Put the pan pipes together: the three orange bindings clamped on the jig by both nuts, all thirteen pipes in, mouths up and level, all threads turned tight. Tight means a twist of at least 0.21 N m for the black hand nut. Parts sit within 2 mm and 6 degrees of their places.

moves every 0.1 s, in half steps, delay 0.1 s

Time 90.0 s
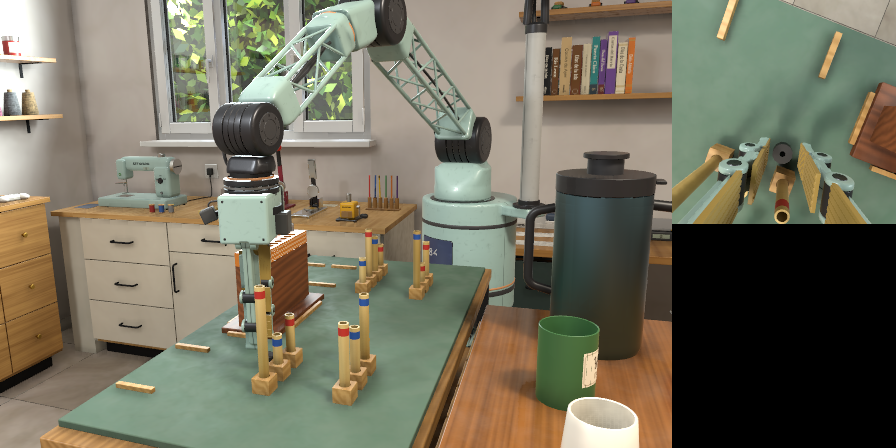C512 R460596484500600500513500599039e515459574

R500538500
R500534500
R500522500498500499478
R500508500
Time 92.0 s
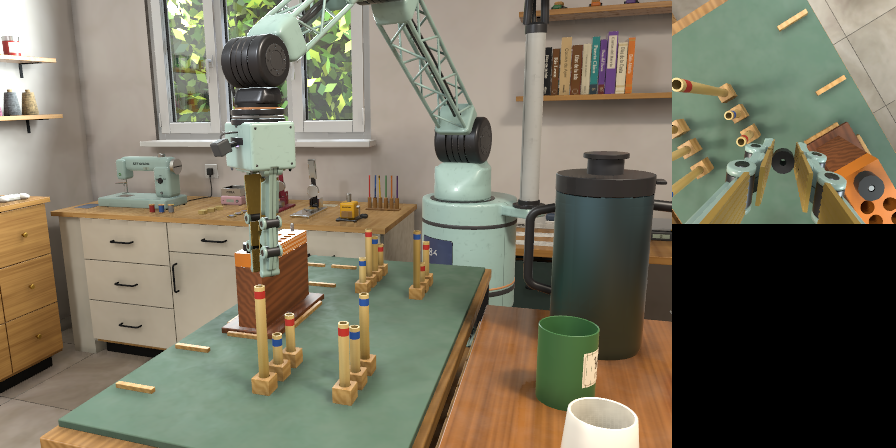C512 R462568500500600498443501582027e521434589

R509478563504420500500
R508484562503420499500
R508488562504420497500
R507488563504420497500
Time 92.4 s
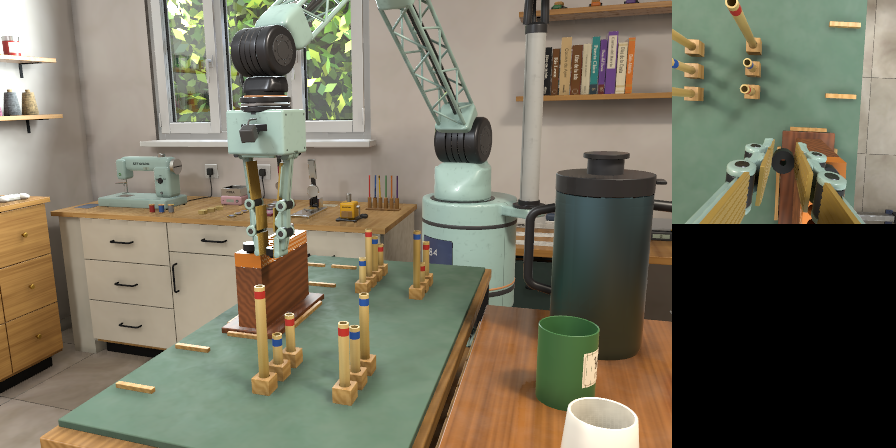C512 R464564513499600499407500537027e523424598

R508488562503420499500
R509488563503420499500
R508488562503420499500
R508488562504420500500
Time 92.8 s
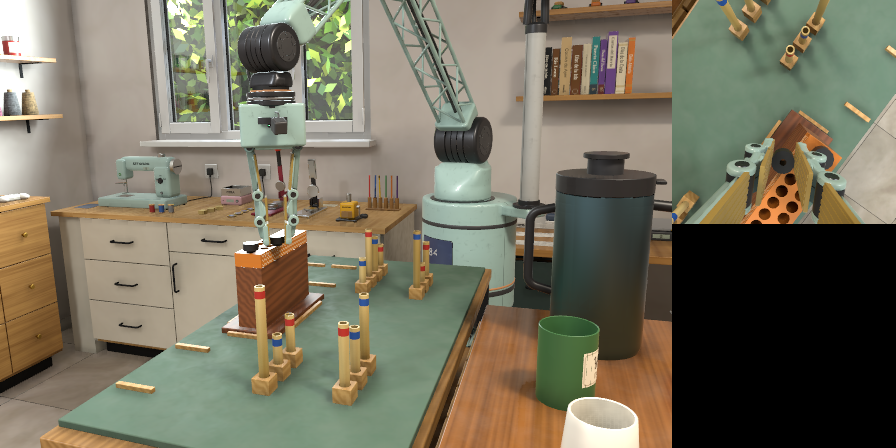C512 R465562525500600499402500480027e525416606

R508488562503420499500
R508488562503420499500
R507488563503420499500
R508488562503420499500
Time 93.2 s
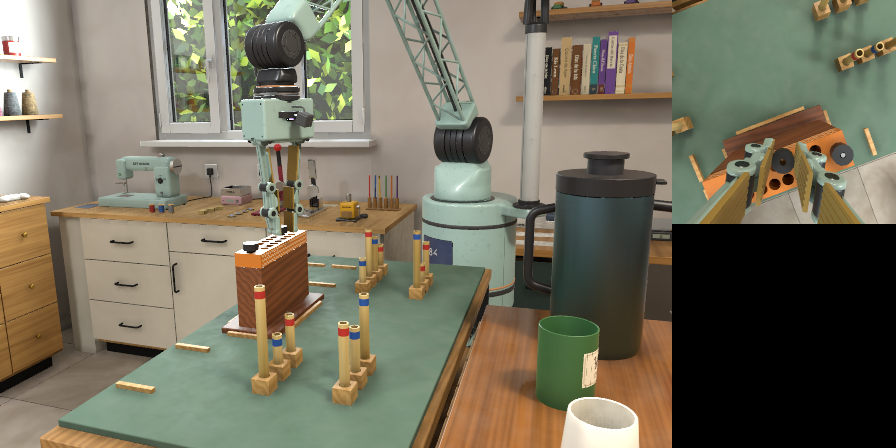C512 R467560538500600499429499429027e527409614

R508486562502420501500
R508488562502420501500
R508488562503420499500
R508488562503420499500
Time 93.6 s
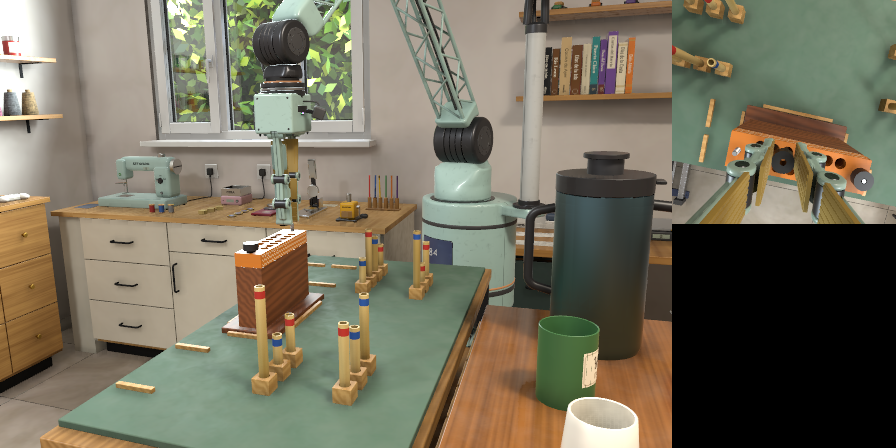C512 R469557551500600499479499402027e530402623

R508488562504420500500
R508490562503422499500
R507494555503428499500
R505504540503448499500
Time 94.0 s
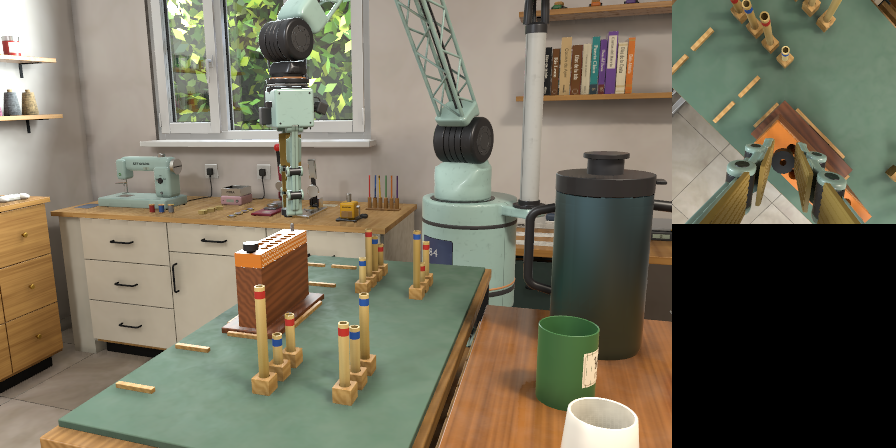C512 R470555564500600499536499407027e532397631

R504508524503468499500
R502510510503486499500
hold
R500500500502500501500
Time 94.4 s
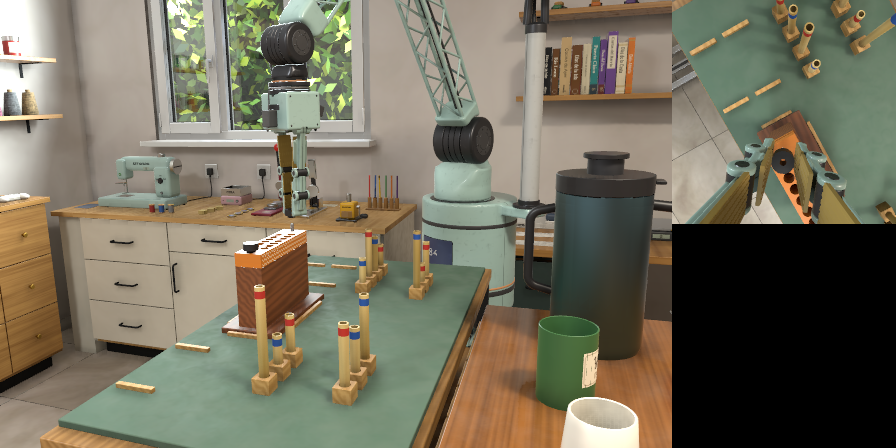C512 R471556568500600500554500416027e532395634

hold
hold
R500510500
R500520500
